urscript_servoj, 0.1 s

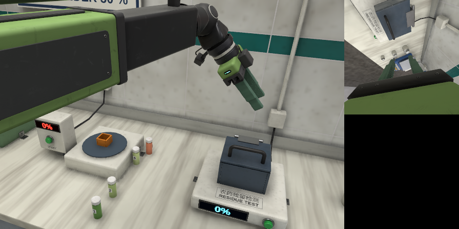R joints 59 204 -37 -73 87, 339 -761 364, -33 -55 -76, 69 -70 21, 45. Torso joints 860. Camera -127 -260 651, 78 -41 -47, -45 -89 3
servoj([1.0275, 0.204, -0.6412, -1.2657, 1.5130])
rq_move(150)
set_torso([0.860])

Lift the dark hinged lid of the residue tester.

servoj([1.0273, 0.204, -0.6431, -1.2650, 1.5136])
set_torso([0.832])
